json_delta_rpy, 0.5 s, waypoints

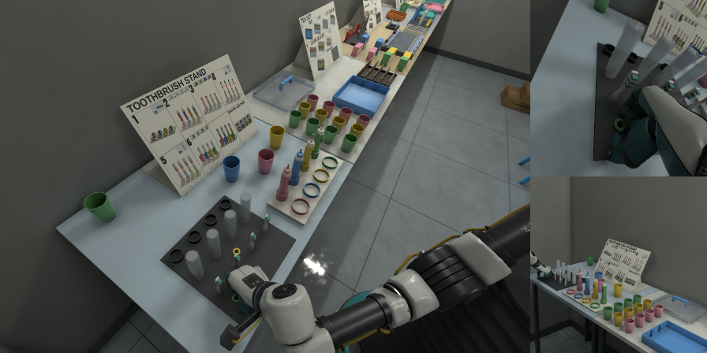R 633 -269 -4, 17 5 -98, 26 -97 0, 17, tips 17 25 106, 17 69 107, 6 43 74, -9 40 66, -21 39 60. Base. Camera 661 -111 643, -24 -60 -76, -95 29 8

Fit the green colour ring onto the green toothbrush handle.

{"arm": {"position": {"x": 0.1, "y": -0.3, "z": -0.9}, "grip": 0.07, "thumb": {"thumb_x": 1.0, "thumb_y": 4.7, "thumb_z": 0.2}, "index": {"index_x": 1.7, "index_y": -9.9, "index_z": 0.3}, "middle": {"middle_x": 0.0, "middle_y": 0.0, "middle_z": 0.1}, "ring": {"ring_x": -0.1, "ring_y": 0.3, "ring_z": -0.7}, "little": {"little_x": 0.2, "little_y": 0.0, "little_z": 0.0}}, "base": {"forward": -0.1, "left": 0.2, "turn_left": 0.0}}
